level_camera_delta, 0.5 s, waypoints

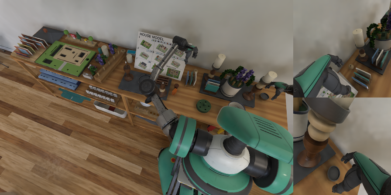R 866 939 558, 0 100 0, 2 0 100, 82, tips 15 -2 125, 24 95 126, 7 95 126, -10 41 66, -22 39 60. L 288 788 748, 13 98 -13, -72 1 -69, 70, tips 15 -4 124, 24 -89 126, 6 -89 125, -10 -40 66, -22 -39 59. Base. Camera 1815, -2 87 49, 100 2 0

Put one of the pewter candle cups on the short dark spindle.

R498556504501501500501t500500500i500500500m500500500r500500500l500500500 L500500500500500500501t500500500i500500500m500500500r500500500l501500499 B500500500
